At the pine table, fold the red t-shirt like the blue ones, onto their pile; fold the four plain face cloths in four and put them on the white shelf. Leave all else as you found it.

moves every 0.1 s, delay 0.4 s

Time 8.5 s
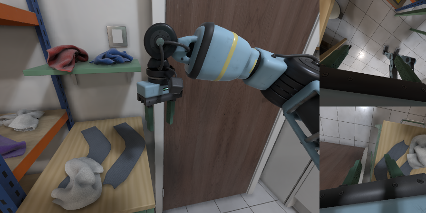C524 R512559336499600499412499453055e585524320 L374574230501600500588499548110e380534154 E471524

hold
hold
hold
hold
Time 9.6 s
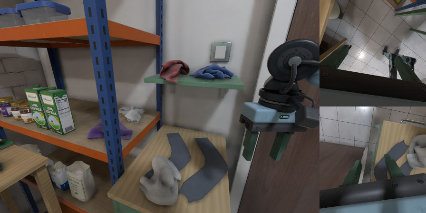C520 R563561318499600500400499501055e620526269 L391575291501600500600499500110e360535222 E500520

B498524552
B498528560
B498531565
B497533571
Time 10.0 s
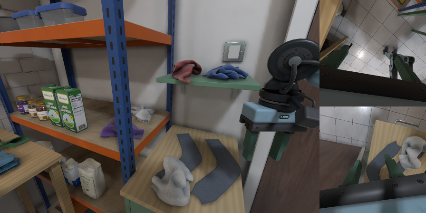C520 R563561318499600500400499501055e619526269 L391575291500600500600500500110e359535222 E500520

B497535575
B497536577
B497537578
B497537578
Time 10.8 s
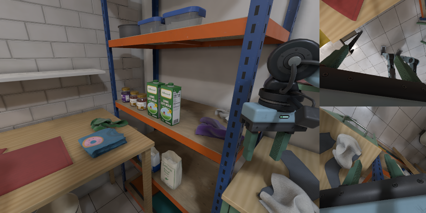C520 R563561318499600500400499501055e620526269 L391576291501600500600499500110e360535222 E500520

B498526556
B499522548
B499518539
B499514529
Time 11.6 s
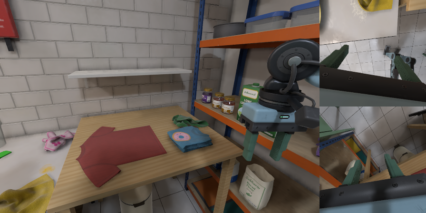C520 R563561318499600500400499501055e620526269 L391576291501600500600499500110e360535222 E500520

B523496511
R500502503 B534495517
B543494522
B551494526
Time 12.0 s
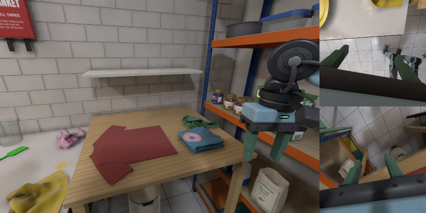C520 R563561318499600500400499501055e620526269 L391575292501600500600499500110e360535223 E500520

B557493529
B561492532
B565492534
B567492534
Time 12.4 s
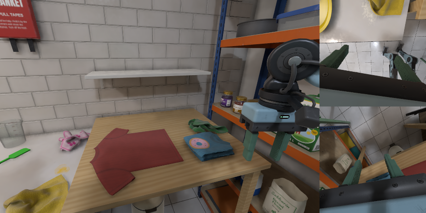C520 R563561318499600500400499501055e620526269 L391575292501600500600499500110e360535223 E500520

B566492534
B563492533
B560493531
B554493528
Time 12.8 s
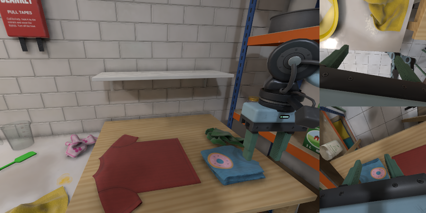C520 R563561318499600500400499501055e619526269 L391575291501600500600499500110e360535223 E500520

B548494524
B539495520
B530496516
B520497511
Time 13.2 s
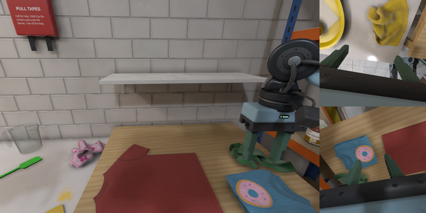C520 R563561318499600500400499501055e619526269 L391575291501600500600499500110e360535222 E500520

B509498505
hold
hold
hold
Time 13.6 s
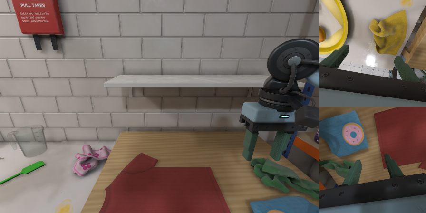C520 R563561318499600499400499501055e619526270 L391576291501600500600499500110e360535222 E500520

hold
hold
hold
hold
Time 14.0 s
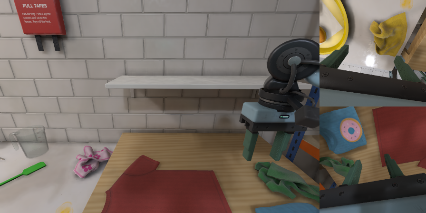C520 R563561318499600500400499501055e619526269 L391575292501600500600499500110e360535223 E500520

E500504
E500524
E500554
E500583
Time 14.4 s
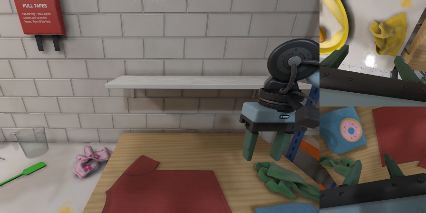C520 R563561318499600500400499501055e620526269 L391575291501600500600499500110e360535222 E500520

E500596
E500587
E500559
hold
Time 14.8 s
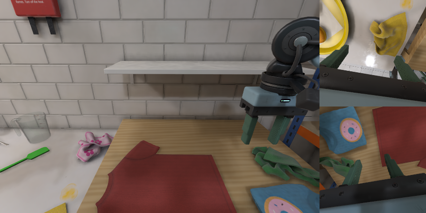C528 R563558318499600500400499501055e620523269 L391572291501600500600499500110e360532222 E500528

hold
hold
hold
hold
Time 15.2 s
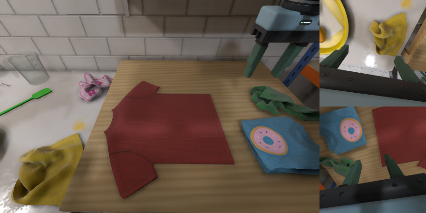C547 R563550320499600500400499501055e620515271 L391565293501600500600499500110e360525224 E500547

hold
E501500
E514497
E539491
E572484
E604478
E629472
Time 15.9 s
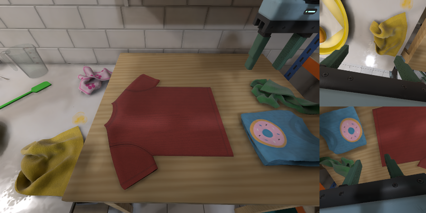C549 R563550320499600500400499501055e620515271 L391564293501600500600499500110e360524224 E500549

E643469
E644469
E634471
E612476
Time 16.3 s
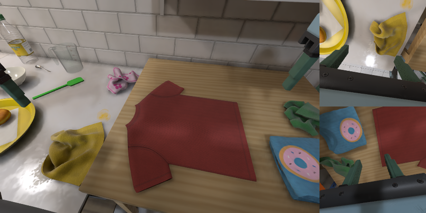C546 R584551302499600500403499525055e626516240 L411566319501600500597499475110e363525260 E514546

E581482
hold
hold
hold
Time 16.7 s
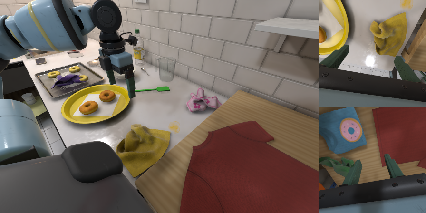C538 R611554241499600500436499577055e610519166 L480568355500600499565499424110e407528334 E550538

hold
hold
hold
hold
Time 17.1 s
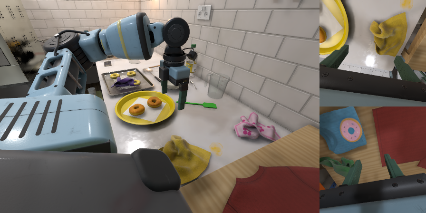C535 R611555210500600500459499591055e590520139 L515570356500600499542499409110e439530356 E565534

E497501
E482504
E455510
E423517
E392523
E368528
E351532
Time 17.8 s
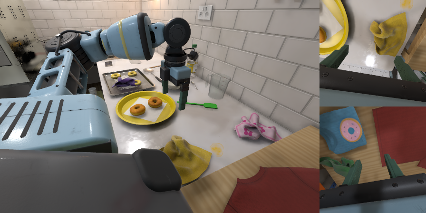C535 R611555212500600500458499591055e591520140 L514570356500600499543499410110e438529355 E565535

E344533
E347533
E360530
E383525
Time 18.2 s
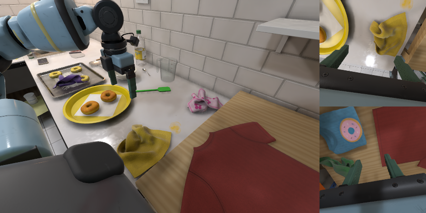C540 R608553256499600500426499567055e618518182 L462568350500600499575499434110e393528319 E542540

E413518
E448511
hold
hold
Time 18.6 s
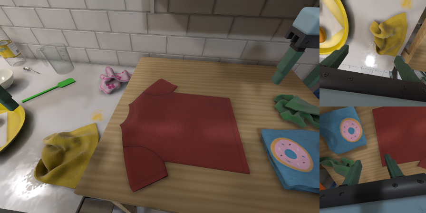C548 R569550316499600500400499507055e622515264 L395565300501600500600499494110e360524233 E504548

hold
hold
hold
hold
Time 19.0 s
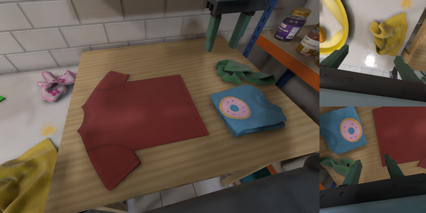C551 R540549332499600500403499477055e606514298 L379563266501600500597499524110e365523191 E486551

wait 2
L500501499
L500503499500500499500
L500505498501500498500
L501506498501500497500e499507496
L501507498501500497500e499507494
L502509498502500496500e498513493
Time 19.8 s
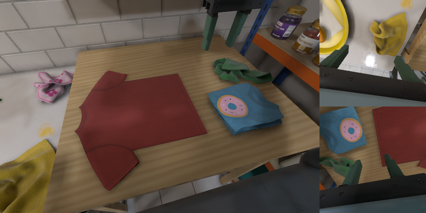C552 R539549332499600500403499476055e606514299 L379563264501600500597499525110e365523190 E486552

L504511498502501495500e498515493
L506513499502501495500e498517495
L508514500502502494500e498519498
L511515501503503494500e498523497
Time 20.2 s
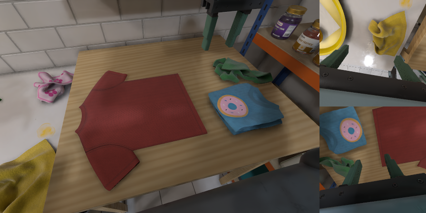C552 R539549332499600500403499476055e606514299 L379566264504600501597495525110e365527188 E486552

L513515503503504493500
L517515506504505493500
L521516507503506492500e498527506
L524515510504507492500e499527509
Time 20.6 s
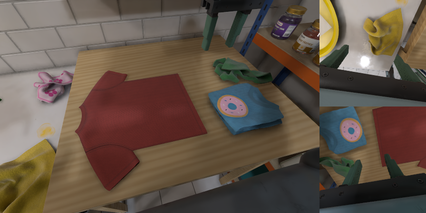C552 R539549332499600500403499476055e606514299 L381571263513599504596487523110e364534186 E486552

L529513513505508492500e500527514
L533512514504510492500e501528519
L537510515505512493500e502525523
L540507516505513494500e502521525
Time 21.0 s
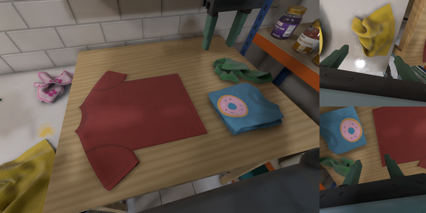C552 R539548332499600500403499476055e606514299 L389578265524597508596475515110e363545187 E486552

L543505516505514494500e503518529
L545502515506515495500e504516531
L547500514506516496500e505512534
L548497512505518497500e506507538
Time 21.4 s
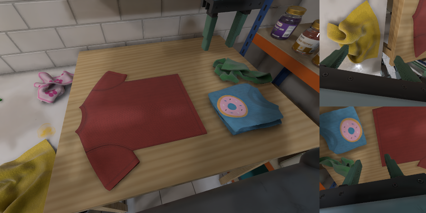C552 R539549333499600500403499476055e606514299 L403584271536593510593464498110e364557195 E486552

L549495509505518498500e508503540
L548495506506518500500e510501540
L546495503506519502500e511494541
L544495500506519503500e512489540
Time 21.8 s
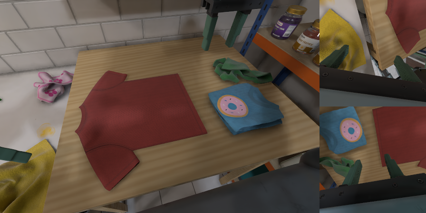C552 R539549332500600500403499476055e606514299 L419585277544590509588459478110e365564209 E486552

L541495497505519504500e513487538
L537496495505518505500e514482536
L533498493505517506500e514478533
L529500491504517507500e515477531
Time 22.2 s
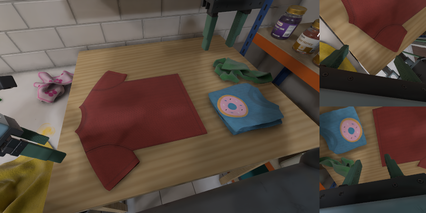C552 R539549332500600500403499476055e606514299 L440583280546589503578461451110e369564227 E486552

L525501490504516508500e515476528
L520502491504514509500e515475525
L515503491504513509500e517474522
L511504491504512509500e516473518
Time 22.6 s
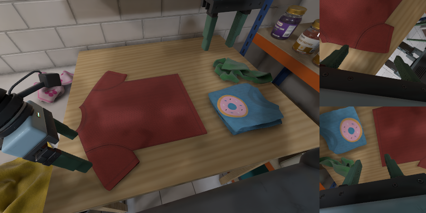C552 R539549332500600500403499476055e606514299 L458581279540592498563471428110e375556243 E486552

L508505492503511509500e514474515
L506505493502510509500e514478514
L503504494502509508500e514480511
L501504495502507507500e511480508
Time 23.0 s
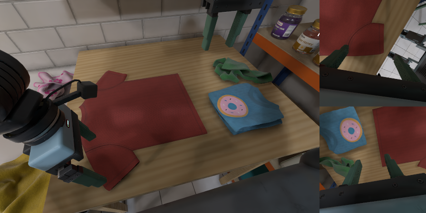C552 R539549332500600500403499476055e606514299 L468582274525597496546484413110e383545254 E486552

L500503495502506506500e511483506
L499503496502505506500e509485505
L499503498502504505500e508487504
L499502499501502504500
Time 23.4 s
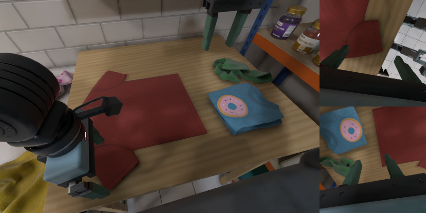C552 R539549332500600500403499476055e606514299 L471584271513599497535493407110e389535260 E486552

L499501499500501502500
L499500499500501501500
hold
L500500500
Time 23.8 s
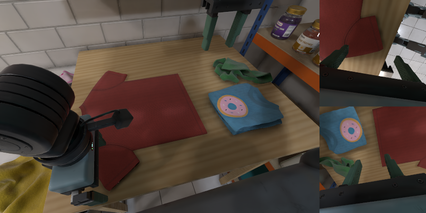C552 R539549332499600500403499476055e606514299 L471586270502600500526499404110e393528263 E486552

hold
hold
R499504497500505500500 L500501500500500500496
R499509494500509500497 L500501500500500500492
